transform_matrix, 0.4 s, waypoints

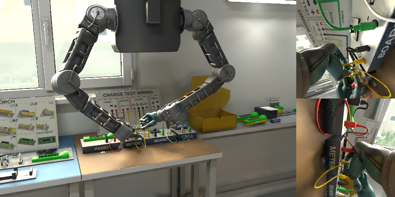R -60 -44 59, -36 82 -44, -93 -33 15, 0, tips 15 35 106, 18 56 109, 6 46 63, -10 43 56. L -83 -20 87, -5 -85 -52, 100 -5 -1, 0, tips 18 -37 107, 19 -50 108, 7 -45 63, -10 -43 55. Base. Camera 1320 -422 543, -93 30 -19, 31 95 -2
right matrix: 0.023 -0.933 -0.358 -0.060 -0.468 -0.327 0.821 -0.044 -0.883 0.149 -0.445 0.059; gripper: 0.000; thumb: 0.015 0.035 0.106; index: 0.018 0.056 0.109; middle: 0.006 0.046 0.063; ring: -0.010 0.043 0.056
left matrix: 0.014 0.999 -0.051 -0.083 0.519 -0.051 -0.853 -0.020 -0.855 -0.014 -0.519 0.087; gripper: 0.000; thumb: 0.018 -0.037 0.107; index: 0.019 -0.050 0.108; middle: 0.007 -0.045 0.063; ring: -0.010 -0.043 0.055
base: 0.000 0.000 0.000

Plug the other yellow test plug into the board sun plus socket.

right matrix: 0.036 -0.935 -0.352 -0.060 -0.396 -0.336 0.855 -0.045 -0.918 0.109 -0.382 0.051; thumb: 0.020 0.056 0.094; index: 0.024 0.035 0.095; ring: -0.010 0.044 0.056
left matrix: 0.014 0.999 -0.051 -0.082 0.520 -0.051 -0.853 -0.019 -0.854 -0.015 -0.520 0.087; thumb: 0.018 -0.045 0.103; index: 0.021 -0.043 0.104; ring: -0.010 -0.042 0.056
